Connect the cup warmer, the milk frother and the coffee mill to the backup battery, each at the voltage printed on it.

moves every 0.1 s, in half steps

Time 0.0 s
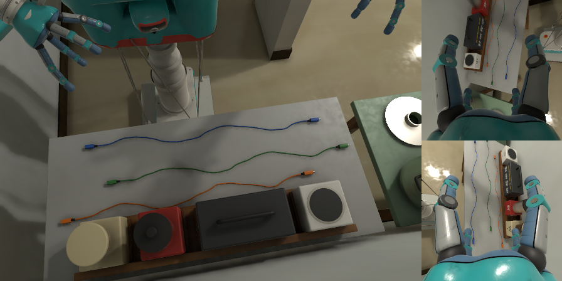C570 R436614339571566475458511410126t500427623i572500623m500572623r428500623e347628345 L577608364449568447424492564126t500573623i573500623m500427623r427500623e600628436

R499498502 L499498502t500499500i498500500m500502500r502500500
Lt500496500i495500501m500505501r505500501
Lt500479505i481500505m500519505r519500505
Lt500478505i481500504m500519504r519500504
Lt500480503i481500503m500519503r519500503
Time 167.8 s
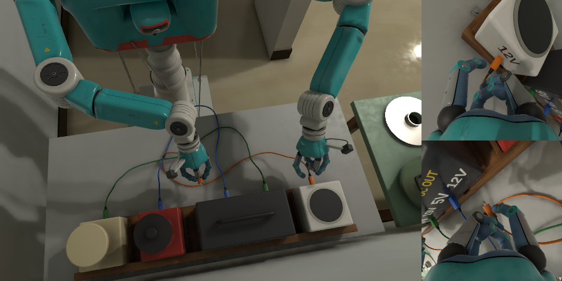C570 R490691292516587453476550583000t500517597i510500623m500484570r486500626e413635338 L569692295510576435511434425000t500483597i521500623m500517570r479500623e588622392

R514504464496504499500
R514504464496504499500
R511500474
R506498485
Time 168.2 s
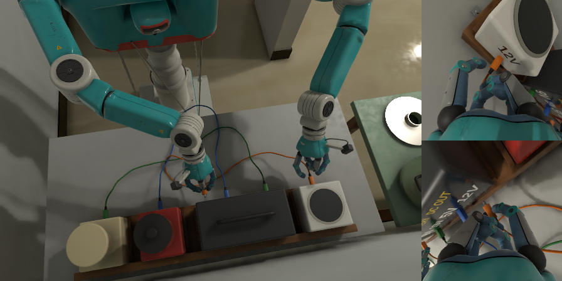C570 R493692285515586451479552583000t500517597i510500623m500484570r486500626e420637341 L569692295510576435511434425000t500484596i521500623m500516570r479500623e588622392

R501498496498500499500
hold
hold
hold
hold
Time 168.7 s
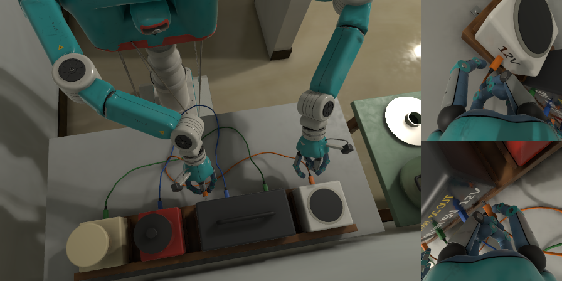C570 R493693284516585450479552582000t500517597i510500623m500484570r486500626e420637341 L569692295510576435511434425000t500484596i521500623m500516570r479500623e588622392

hold
Lm500500508
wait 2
R503498497
R507498491
R507498491
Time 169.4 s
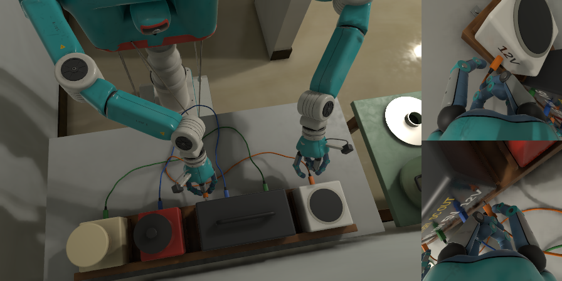C570 R494693283516585450479552582000t500517596i510500623m500484570r486500626e422637342 L569692295510576435511434425000t500483596i521500623m500516570r479500623e588622392

R504498495
R501498496
R502500499
R502502499
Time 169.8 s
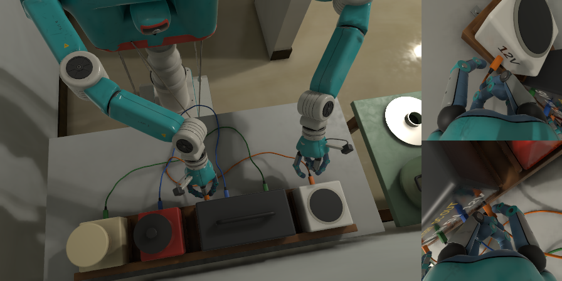C570 R495693281516585450479552582000t500517597i510500623m500484570r486500626e424638344 L569692295510576435511434425000t500483597i521500623m500516570r479500623e588622392

R502502499
R501498496
R501496496
Lm500501507
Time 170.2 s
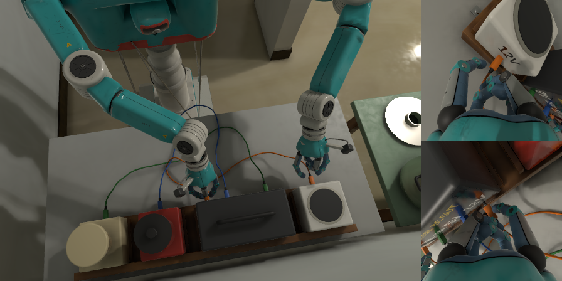C570 R495694281516585450479552583000t500517597i510500623m500484570r487500626e426638345 L569692295510576435511434425000t500483596i521500623m500516570r479500623e588622392

hold
hold
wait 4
R499496498
R499496496
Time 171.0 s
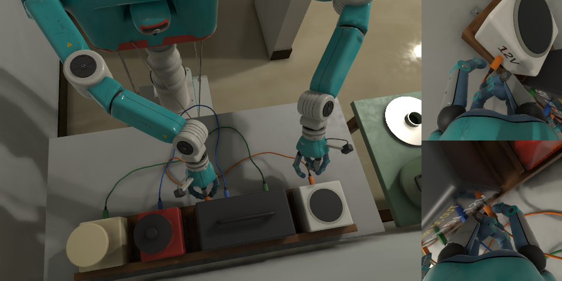C570 R495694280516585450479552583000t500517597i510500623m500484570r487500626e426638345 L569692295510576435511434425000t500483596i521500623m500516570r479500623e588622392

hold
hold
hold
hold
hold
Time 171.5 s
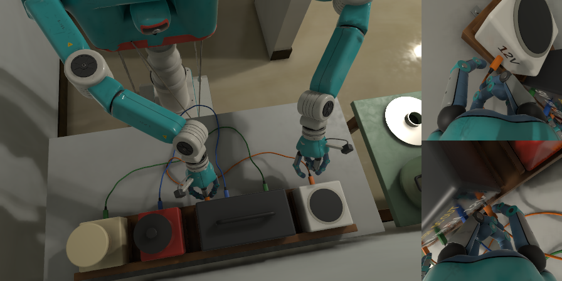C570 R495694280516585450479552583000t500517597i510500623m500484570r487500626e426638345 L569692295510576435511434425000t500483597i521500623m500517570r479500623e588622392

hold
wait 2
R499496496
hold
hold
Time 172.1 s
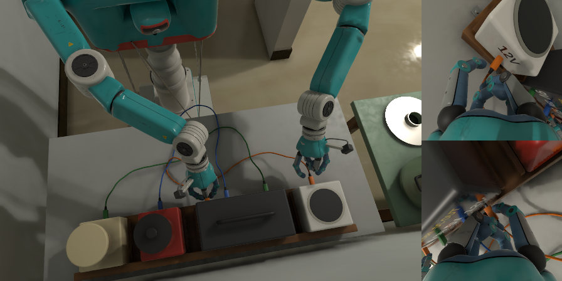C570 R495694280516585450479552583000t500517597i510500623m500484570r488500626e427638345 L569692295510576435511434425000t500483596i521500623m500516570r479500623e588622392

R500496500
hold
hold
hold
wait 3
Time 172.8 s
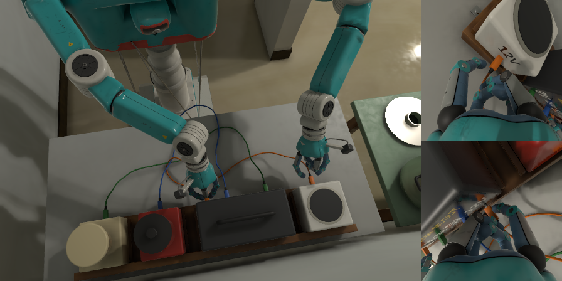C570 R495694280516585450479552583000t500517597i510500623m500484570r489500625e427638345 L569692295510576435511434425000t500483596i521500623m500516570r479500623e588622392

hold
hold
hold
hold
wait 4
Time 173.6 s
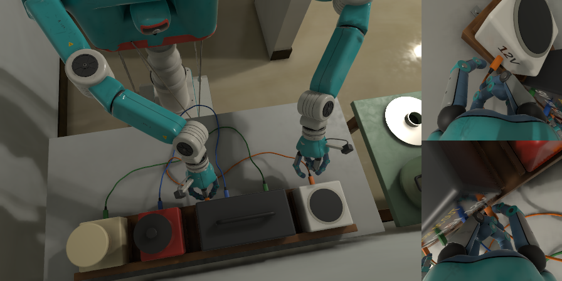C570 R495694280516585450479552583000t500517596i510500623m500484570r489500625e427638345 L569692295510576435511434425000t500483596i521500623m500516570r479500623e588622392

hold
R499496504 L498476514e503478511
R498496506 L496454528
R497496510 L496432545
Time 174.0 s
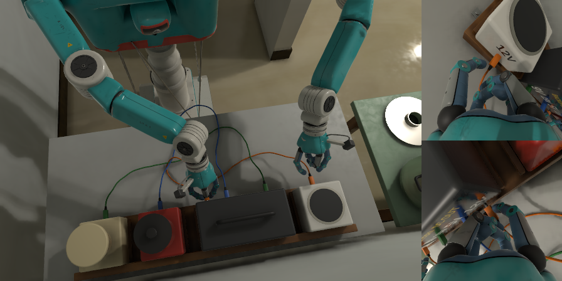C570 R495694280516585450479552582000t500517597i510500623m500484570r489500625e426638345 L569687297510575435511434425000t500483596i521500623m500516570r479500623e589618395

R499496512 L499422558
R497496512 L506420568
R497494512 L512426570499500502500
R497494510 L513434564
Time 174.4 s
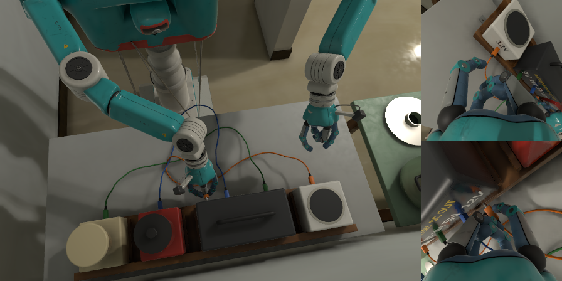C570 R495693282516585450479552582000t500517596i510500623m500484570r488500626e423638343 L570671311510575435511434426000t500483596i521500623m500516570r479500623e594610411

R499496510 L512448555
R498496506 L508460539
R499496504 L505472526
L503486513
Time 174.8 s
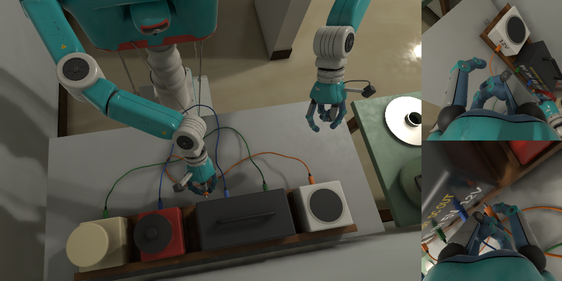C570 R495693284516585450479552582000t500517597i510500623m500484570r488500626e422638342 L572662320510575435511434426000t500483597i521500623m500517570r479500623e595607421

Lm500500508
hold
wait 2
R499494502 L501494502
Re499500498 Le499502502
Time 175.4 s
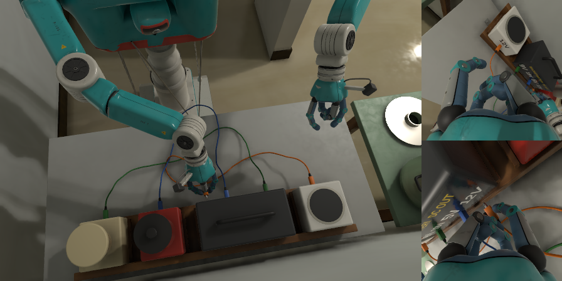C570 R495693284516585450479552582000t500517596i510500623m500484570r488500626e422637342 L572662320510575435511434425000t500483596i521500623m500516570r479500623e595606422

Re497504495 L499494502e499510502
Re496510493 Le499518504
Re494514490 Le499524504
R499494502e495514488 Le499528504
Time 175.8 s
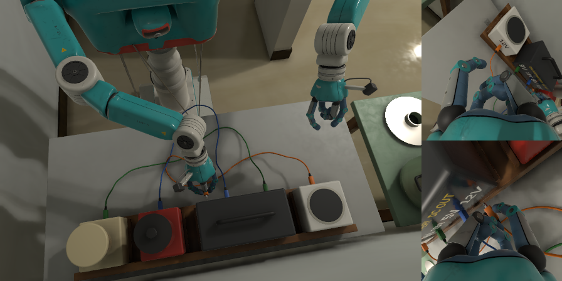C570 R494693284515585450479552582000t500517597i510500623m500484570r488500626e421639341 L572662321510575435511434425000t500483597i521500623m500516570r479500623e595610423

Re495516488 Le499530504
Re494518490 Le499534504
Re494518490 L499498502e499534502
R499496502e496516491 Le499528502
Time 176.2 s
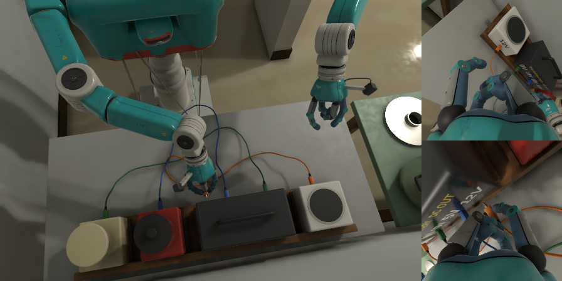C570 R494693284515585450479552582000t500517597i510500623m500484569r488500626e420643338 L572662321510575435511434425000t500483596i521500623m500516570r479500623e595617423

R499498502e498514493 Le499522502
Re499510496 L499498502e500516500
R499498502 Le500510500
hold
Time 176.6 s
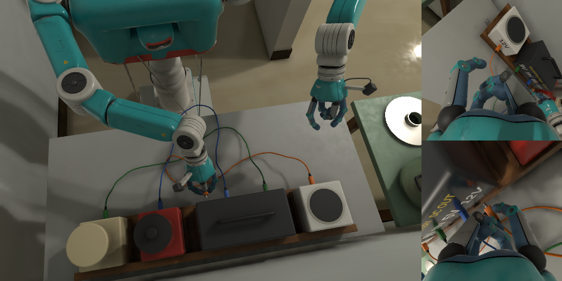C570 R494693284515585450479552582000t500517596i510500623m500484570r488500626e419645337 L572662321510575435511434425000t500483596i521500623m500516570r479500623e595621424

hold
hold
hold
hold
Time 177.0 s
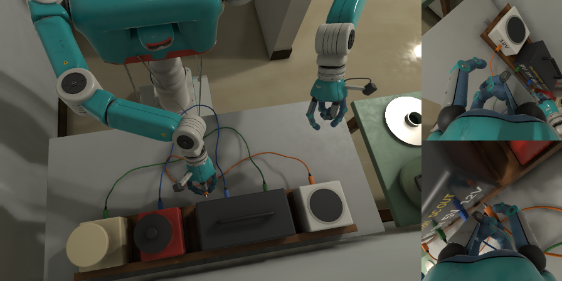C570 R494693284515585450479552582000t500517597i510500623m500484570r488500626e419645337 L572662320510575435511434425000t500483596i521500623m500516570r479500623e595621424

R498498501 L496498501 B500500501
R493498504500502500500 L494496500500502500500 B502500504
R488498507 L491496502 B504500509
R487498509500502500500 L489498501499502502500 B505500515
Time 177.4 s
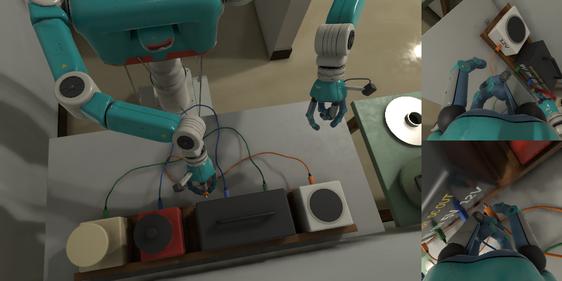C570 R495693284516585450478552582000t500517596i510500623m500484570r488500626e418645335 L572662321510576435512434425000t500483596i521500623m500516570r479500623e595621424

R484494512500504500500 L488496507499504502500 B507501519
R480496511500504500500 L484496504500504500500 B508501520
R474498505500506500500 L479500492500504500500 B508502519
R465498505500506500500 L475498487500506500500 B508503517
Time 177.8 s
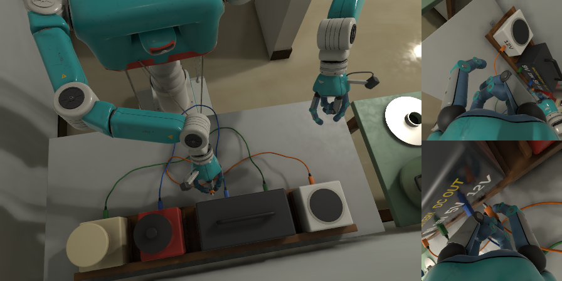C570 R499693285517585450476552582000t500517597i511500623m500484570r488500626e419645328 L575662324512575435514434426000t500483597i521500623m500516569r479500623e595621428

R465496505500506500500 L477496487500508500500 B506504513
R468498502500506500500 L478496483500508500500 B505505509
R475496499500506500500 L481496485 B503505505
R482496497500504500500 L488498484500504500500
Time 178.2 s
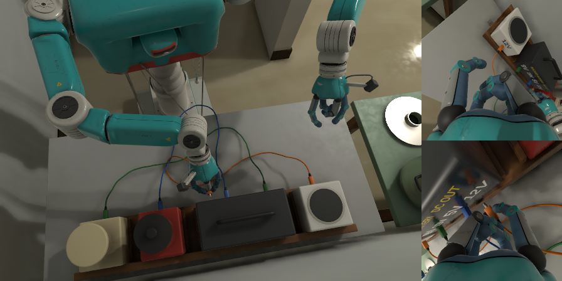C570 R496693284516585450478552582000t500517596i511500623m500484570r488500626e416645322 L573662322511576435513435426000t500483596i521500623m500516570r479500623e595620426

R484496498500504500500 L489498489
R488498497 L492498492500502500500
R494498498
L500496500
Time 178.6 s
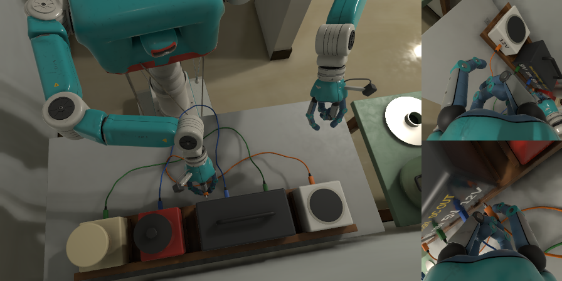C570 R494693284516585450479552583000t500517596i511500623m500484570r488500626e414645321 L572662320510576435512435425000t500483596i521500623m500516570r479500623e595620423

hold
hold
hold
R501496498504508501500 B500500500
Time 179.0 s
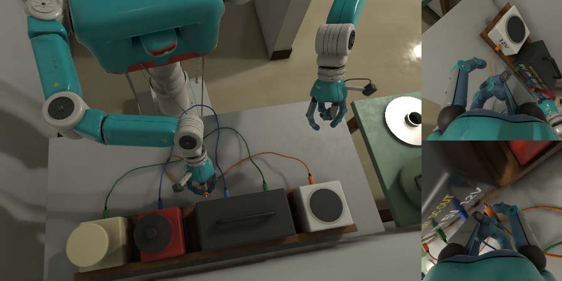C570 R494693283515585450479552583000t500517597i511500623m500484569r488500626e414645321 L572662320510576435512435425000t500483596i521500623m500516570r479500623e595620423

R500494494506514502500
hold
hold
hold
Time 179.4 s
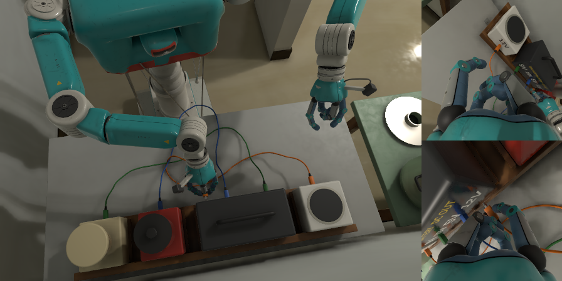C570 R494693283512587451484550585000t500517596i511500623m500484570r488500626e417645322 L572662320510576435512435425000t500483596i521500623m500516570r479500623e594620423

hold
hold
hold
hold
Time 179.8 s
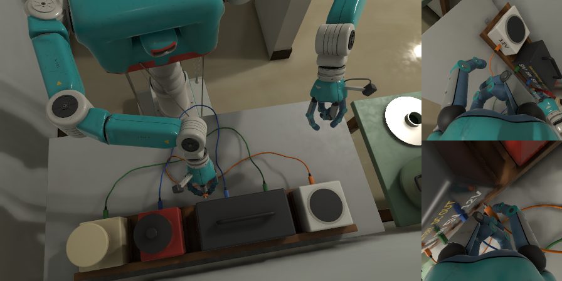C570 R494693283512587451484550585000t500517597i511500623m500484570r488500626e417645322 L572662320510576435512435425000t500483596i521500623m500516569r479500623e594620423

R501498498
R502498492
R504498493
R503496497
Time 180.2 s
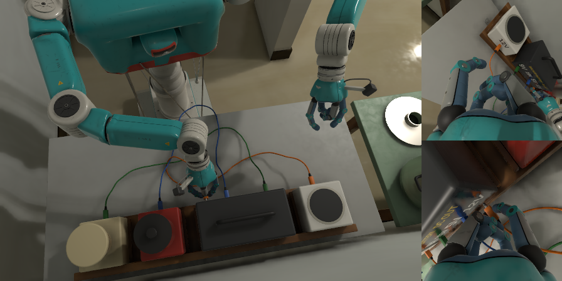C570 R495693281512587451484550585000t500517596i511500623m500484570r488500626e417645322 L572662320510576435512435425000t500483596i521500623m500516570r479500623e595620423

R502498499
R503500497
R503502497
R501502498
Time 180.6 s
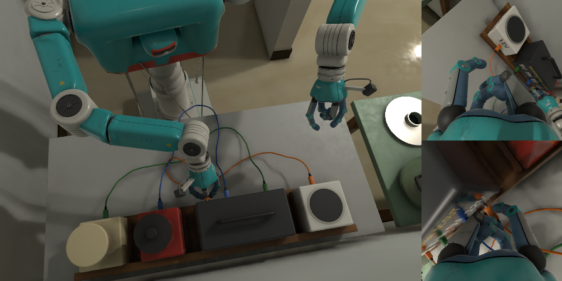C570 R495694280512587451484550585000t500517596i510500623m500484570r489500626e418645323 L572662320510576435512435425000t500483596i521500623m500516570r479500623e595620423

R499498496
R499496496
Ri493500496
R500496500i492500495
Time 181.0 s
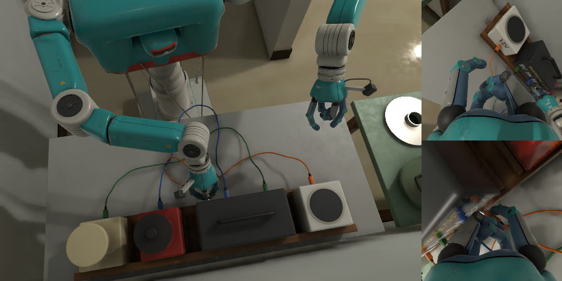C570 R495694279512587451484550585000t500517596i506500622m500484570r493500623e419646323 L572662320510576435512435425000t500483596i521500623m500516570r479500623e595620423

Ri491500495
R499496502m500499507
hold
Ri492500495
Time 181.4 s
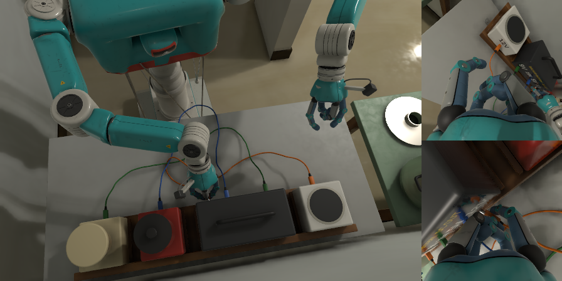C570 R495694279512587451484550585000t500517596i505500622m500484570r493500624e419646323 L572662320510576435512435425000t500483596i521500623m500516570r479500623e595620423

hold
hold
R498498506502498501500
R496500513501496502500
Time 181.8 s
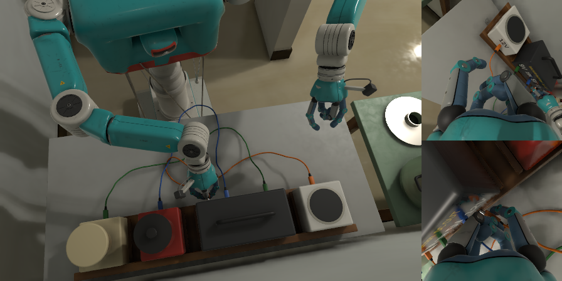C570 R495694280512587452482549585000t500518596i505500621m500484570r493500624e419646323 L572662320510576435512435425000t500483596i521500623m500516569r479500623e595620423

R495504519499494502500 Lm500500508
R492508521498490501500
R493510519499488502500
R493512517499488502500
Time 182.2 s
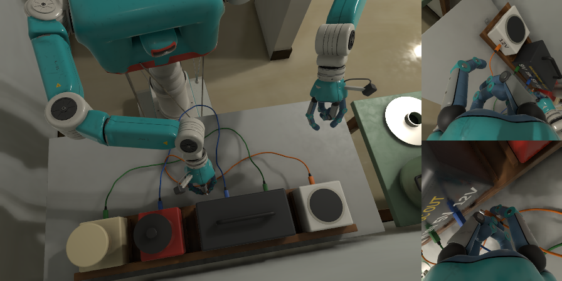C570 R494696284514587453475550583000t500517596i505500621m500484570r493500624e415647321 L572662320510576435512435425000t500483596i521500623m500516570r479500623e595620423

R494516515500490500500
R494518513500490500500
R497518512500490500500
R497520510500490500500
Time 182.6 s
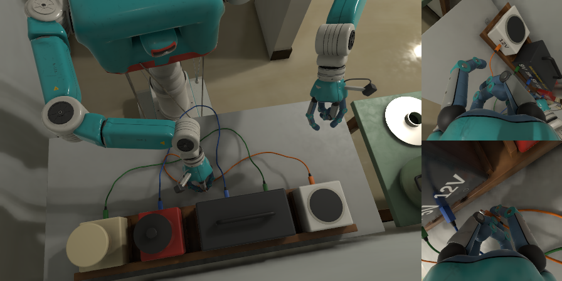C570 R493701287518587454469550581000t500518596i505500621m500484570r493500624e412649320 L572662320510576435512435425000t500483596i521500623m500516569r479500623e595620423

R496518507500492500500
R497514503500494500500
R499510504500496500500
R499506504
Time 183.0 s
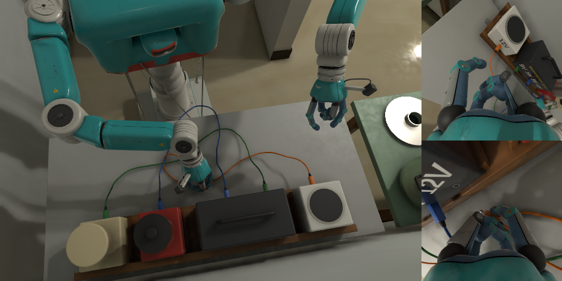C570 R492704287520587455466549580000t500518596i505500621m500484569r493500624e410651320 L572662320510576435512435425000t500483596i521500623m500516570r479500623e595620423

R499502502500498500500
hold
hold
hold
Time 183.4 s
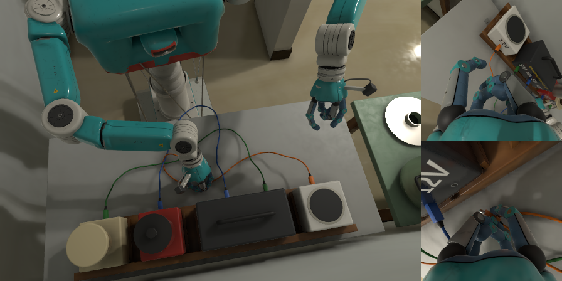C570 R492705287520587455465549580000t500517596i505500621m500484570r493500624e410652320 L572662320510576435512435425000t500483596i521500623m500516570r479500623e595620423

hold
hold
Ri508500500m500499507r492500500
hold
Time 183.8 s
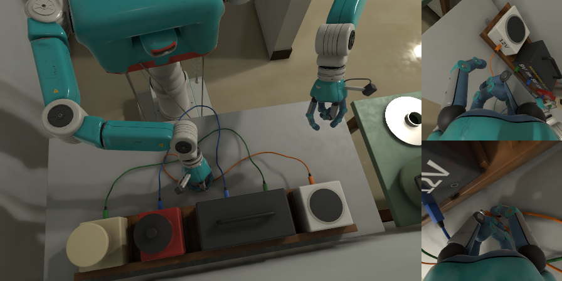C570 R492705287520587455465549580000t500518596i506500621m500484570r492500624e410652320 L572662320510576435512435425000t500483596i521500623m500516569r479500623e595620423

Ri508500500r492500500
Ri508500500r492500500
Ri510500501r492500501
hold
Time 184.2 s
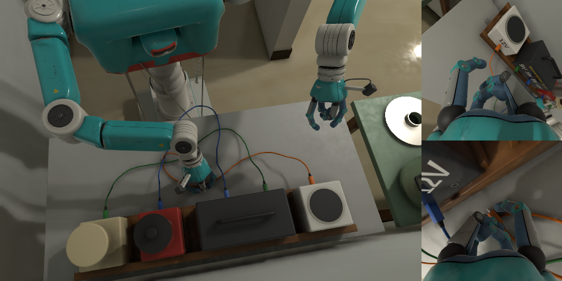C570 R492705287520587455465549580000t500517596i518500621m500484569r481500624e410652320 L572662320510576435512435425000t500483596i521500623m500516570r479500623e595620423

Ri506500502r497500500
hold
Ri501500501r499500499
hold
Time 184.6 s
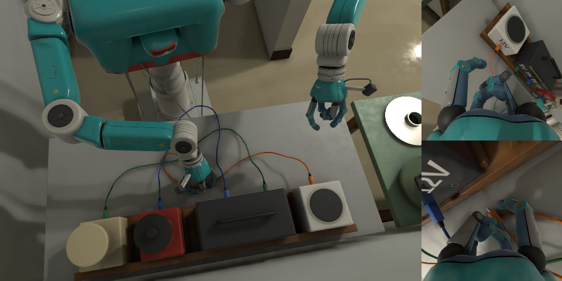C570 R492705287520587455465549580000t500517596i522500623m500484569r479500623e410652320 L572662320510576435512435425000t500483596i521500623m500516569r479500623e595620423

hold
R498494506495500503500
R498490508490500508500
R497488512482498512500
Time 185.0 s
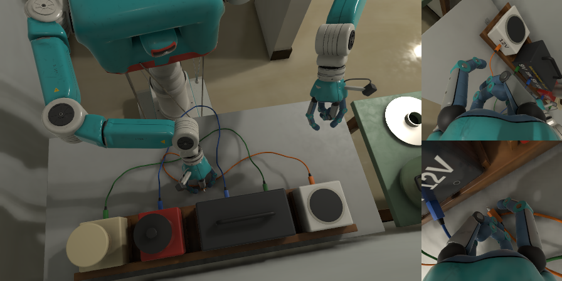C570 R492704288517585450463552577000t500517596i522500623m500484569r478500623e411651320 L572662320510576435512435425000t500483596i521500623m500516570r479500623e595620423

R498488514479496515500
R498490516476498518500
R496492515476498518500
R496496513477498516500
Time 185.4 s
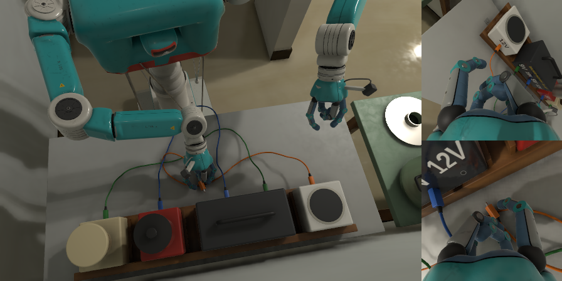C570 R491702291508577436454559566000t500517597i522500623m500484569r478500623e415648322 L572662320510576435512435425000t500483596i521500623m500516570r479500623e595620423

R497498512482498514500
R497496510487498511500
R498496508492498508500
R499496504495500503500
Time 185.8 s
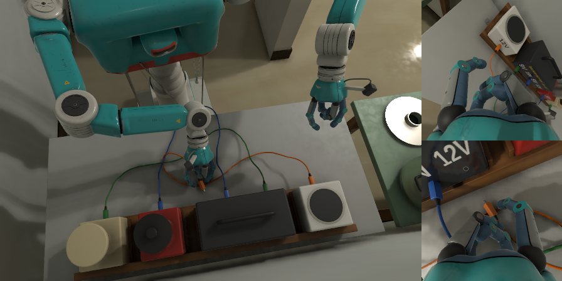C570 R491702292504571430449562560000t500517596i522500623m500484569r478500623e419647323 L572662320510576435512435425000t500483596i521500623m500516569r479500623e595620423

hold
hold
R499498502i497500500r503500500
hold
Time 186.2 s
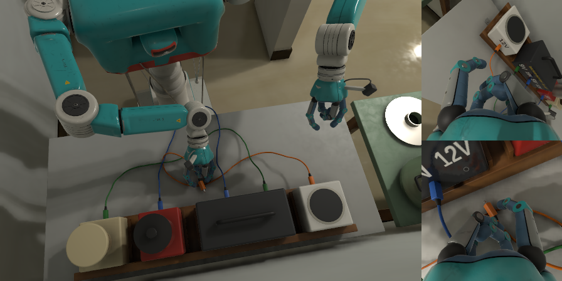C570 R491702292503571429449562560000t500517596i521500623m500484569r479500623e419647323 L572662320510576435512435425000t500483596i521500623m500516570r479500623e595620423

Ri497500500r503500500
hold
hold
hold
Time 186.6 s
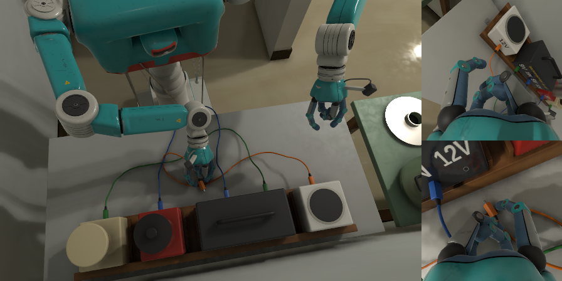C570 R491702292503571429449562560000t500517596i518500623m500484569r482500623e419647323 L572662320510576435512435425000t500483596i521500623m500516569r479500623e595620423

hold
hold
Lm500500508
hold
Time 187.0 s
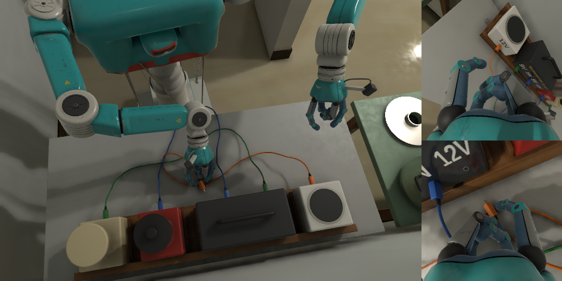C570 R491702292503571429449562560000t500517596i518500623m500484569r482500623e419647323 L572662320510576435512435425000t500483596i521500623m500516570r479500623e595620423

hold
R499502502
R500508500
R500510500
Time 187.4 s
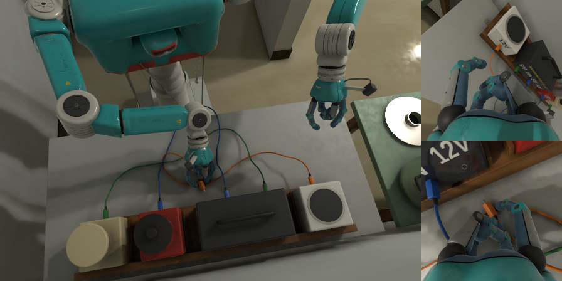C570 R491704292503571429449562560000t500517597i518500623m500484569r482500623e419648323 L572662320510576435512435425000t500483596i521500623m500516569r479500623e595620423

R499508502501498502500
hold
R499498502500500500500
hold
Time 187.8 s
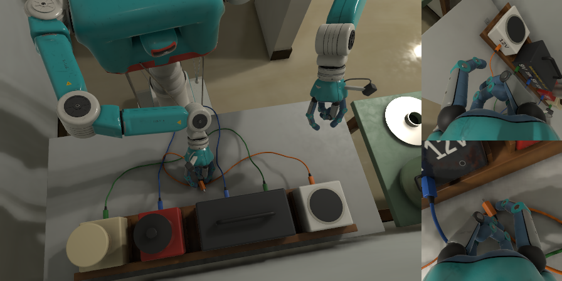C570 R491705292503571430448561560000t500517596i518500623m500484569r482500623e419648323 L572662320510576435512435425000t500483596i521500623m500516569r479500623e595620423

Rr499500500
Rr498500501
hold
Rr497500501
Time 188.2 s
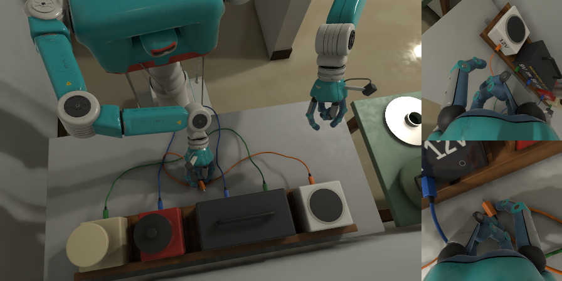C570 R491705292503571430448561560000t500517596i518500623m500484569r482500623e419648323 L572662320510576435512435425000t500483596i521500623m500516570r479500623e595620423

hold
Rr497500501
Rr496500502
Ri492500500r498500501
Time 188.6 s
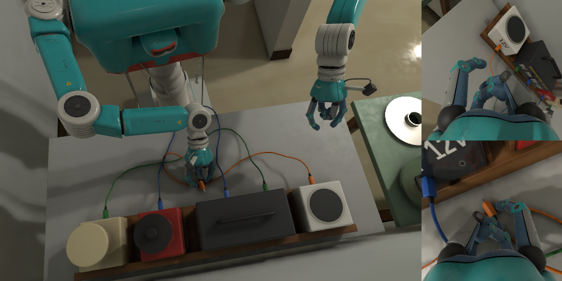C570 R491705292503571430448561560000t500517596i518500623m500484569r482500623e419648323 L572662320510576435512435425000t500483596i521500623m500516569r479500623e595620423

Ri490500499r508500501
Ri489500498r509500500
Ri487500495
Ri487500494r512500496
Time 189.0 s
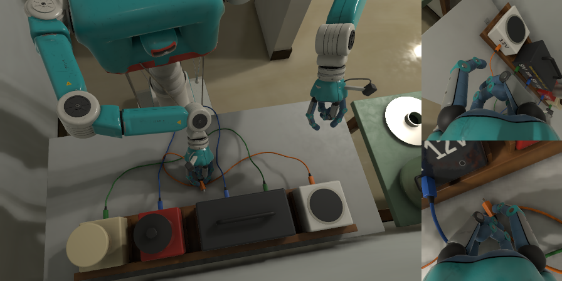C570 R491705292503571430448561560000t500517596i510500623m500484569r486500625e419648323 L572662320510576435512435425000t500483596i521500623m500516569r479500623e595620423

Ri487500494r513500495
hold
hold
hold
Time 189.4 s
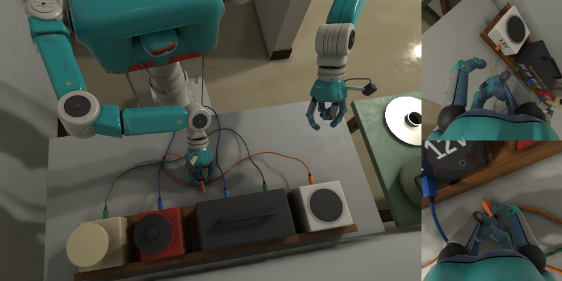C570 R491705292503571430448561560000t500517596i509500623m500484569r487500625e419648323 L572662320510576435512435425000t500483596i521500623m500516569r479500623e595620423

hold
R500490500501502496500
R500482500502506492500
R498474501505508489500
